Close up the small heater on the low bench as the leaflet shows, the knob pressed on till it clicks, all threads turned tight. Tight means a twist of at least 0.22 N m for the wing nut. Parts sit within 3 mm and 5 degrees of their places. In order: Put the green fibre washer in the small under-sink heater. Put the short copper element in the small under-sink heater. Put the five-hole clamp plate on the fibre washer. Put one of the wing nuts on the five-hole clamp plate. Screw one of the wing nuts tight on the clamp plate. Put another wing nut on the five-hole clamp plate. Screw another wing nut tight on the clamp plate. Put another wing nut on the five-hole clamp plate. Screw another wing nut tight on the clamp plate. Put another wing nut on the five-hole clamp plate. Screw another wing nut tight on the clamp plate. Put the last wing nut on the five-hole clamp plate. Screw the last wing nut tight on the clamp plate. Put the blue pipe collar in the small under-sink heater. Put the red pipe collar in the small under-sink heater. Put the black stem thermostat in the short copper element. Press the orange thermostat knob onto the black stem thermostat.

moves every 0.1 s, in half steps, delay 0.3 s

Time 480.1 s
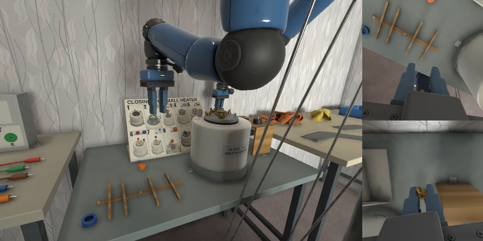C516 R551553502493599510584500555014e586463430 L477530383500600500576500565026e521493320

hold
R499488481500490500500 L488512489500492500524
R499476461499478497500 L477528476500484500500
R499468443499468497500 L470542463500478500500
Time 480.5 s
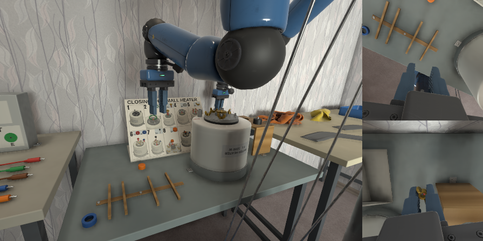C516 R551553502493599510584500555014e586462430 L477531383500600500576500565026e521492319

R498458428499460497500 L460552456500472500500
R498452417497456496500 L454560450500468500500
R497446405496448498500 L447570443499464502500
R497442393496440498500 L439580437499458502500
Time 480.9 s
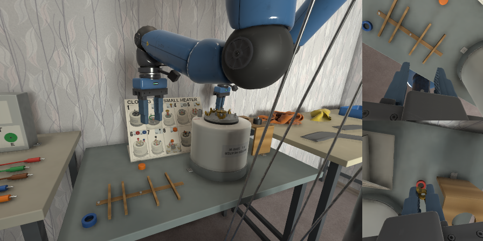C516 R551548493493599509572499570014e589473420 L471538377501600500566499575050e523492318

R496442386496436498500 L436584433499456502500
R496448382496434498500 L437584432501456503500
R496466377496434500500 L437584432501456503500
R497482373497434501500 L436584433499454502500
